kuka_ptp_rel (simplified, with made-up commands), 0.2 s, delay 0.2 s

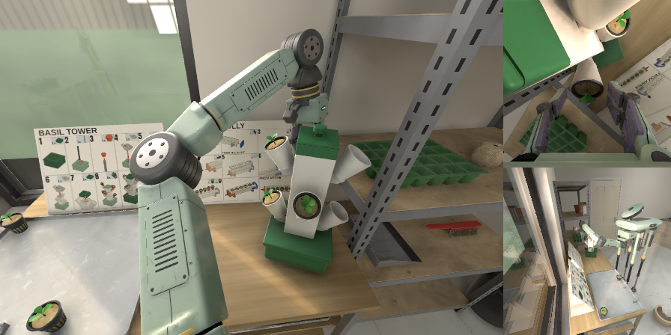R joints -9 106 67 79 64 107 160, 635 -328 1073, -19 -18 -97, 85 46 -25, 68. Torso joints 619. Base. Head -18 36. Camera 239 -27 1364, 77 -25 -59, -31 -95 0

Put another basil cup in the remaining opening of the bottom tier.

PTP_REL {A1 0.25, A2 1.86, A3 -0.65, A4 -3.71, A5 -0.22, A6 2.08, A7 1.31}
